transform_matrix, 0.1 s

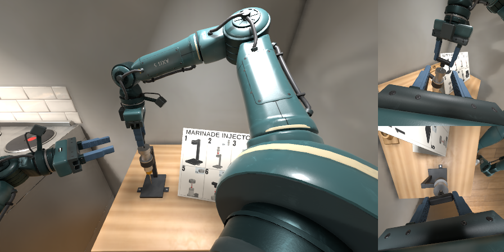R 474 -259 1061, 0 0 -100, -79 62 0, 55. L 507 -161 1070, -22 -97 -9, -98 22 1, 50. Base. Head -49 32. Camera 88 -68 1352, 56 -64 -52, -75 -66 0
right matrix: -0.617 -0.787 0.000 0.474 -0.787 0.617 -0.002 -0.259 0.002 -0.001 -1.000 1.061; gripper: 0.055
left matrix: -0.011 -0.977 -0.215 0.507 -0.088 0.215 -0.973 -0.161 0.996 0.009 -0.089 1.070; gripper: 0.050
base: 0.000 0.000 0.000
head: -0.855 0.552

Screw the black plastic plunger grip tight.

right matrix: -0.618 -0.786 -0.001 0.474 -0.786 0.618 -0.001 -0.259 0.002 0.000 -1.000 1.061; gripper: 0.067
left matrix: -0.011 -0.977 -0.215 0.507 -0.089 0.215 -0.973 -0.161 0.996 0.009 -0.089 1.070
